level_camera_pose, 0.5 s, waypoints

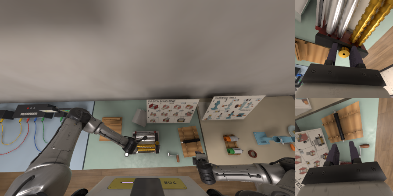R 351 772 -128, 28 92 27, 2 28 -96, 30. L -104 838 -54, 0 100 0, 25 0 -97, 35. Base. Head 0 69. Camera 1877, 0 93 36, 100 0 0
R588693218528592527502528404030 L474710237500600500525500403035 B500500500 E500500

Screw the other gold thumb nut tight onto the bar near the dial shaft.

L474710237500600500597500474033 E501500
